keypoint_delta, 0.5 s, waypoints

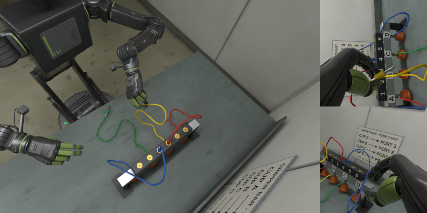R -213 682 183, 70 71 11, 68 -61 -39, 26, tips 15 26 125, 24 67 125, 7 67 125, -10 40 66, -21 39 59. L 21 699 389, 63 72 -29, 29 13 95, 8, tips 15 -36 124, 23 -60 125, 7 -57 125, -10 -42 56, -22 -42 51. Base. Camera 919, 11 87 48, 99 -12 0

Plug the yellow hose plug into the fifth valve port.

R500500500503497498497503502t500500500m500501500r500500500l500500500 L486494385547389439543394457t502480492i498511496m499510496r499500501l501501501
